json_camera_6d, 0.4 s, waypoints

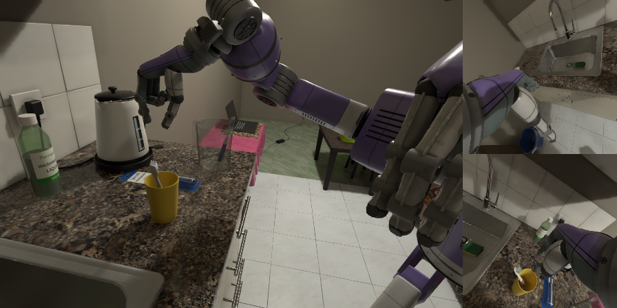R -137 -65 474, -20 91 37, -95 -28 17, 11, tips 15 28 124, 16 65 125, 6 44 74, -10 41 66. L 158 26 210, -5 91 42, 84 -19 51, 96, tips 15 12 123, 21 -106 124, 4 -106 125, -13 -107 122. Camera 396, 5 -91 -42
{"right": {"position": [-0.137, -0.065, 0.474], "rotation": [-0.259, 0.311, -0.914, -0.945, -0.276, 0.174], "gripper": 0.011, "thumb": [0.015, 0.028, 0.124], "index": [0.016, 0.065, 0.125], "middle": [0.006, 0.044, 0.074], "ring": [-0.010, 0.041, 0.066]}, "left": {"position": [0.158, 0.026, 0.210], "rotation": [-0.547, -0.375, 0.749, 0.836, -0.194, 0.513], "gripper": 0.096, "thumb": [0.015, 0.012, 0.123], "index": [0.021, -0.106, 0.124], "middle": [0.004, -0.106, 0.125], "ring": [-0.013, -0.107, 0.122]}}

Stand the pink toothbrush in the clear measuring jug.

{"right": {"position": [-0.137, -0.026, 0.486], "rotation": [-0.124, 0.398, -0.909, -0.981, -0.185, 0.053], "gripper": 0.018, "thumb": [0.015, 0.024, 0.124], "index": [0.014, 0.070, 0.125], "middle": [0.006, 0.044, 0.074], "ring": [-0.010, 0.041, 0.066]}, "left": {"position": [0.158, 0.025, 0.210], "rotation": [-0.546, -0.375, 0.749, 0.836, -0.194, 0.513], "gripper": 0.096, "thumb": [0.015, 0.012, 0.123], "index": [0.021, -0.106, 0.124], "middle": [0.004, -0.106, 0.125], "ring": [-0.013, -0.107, 0.122]}}
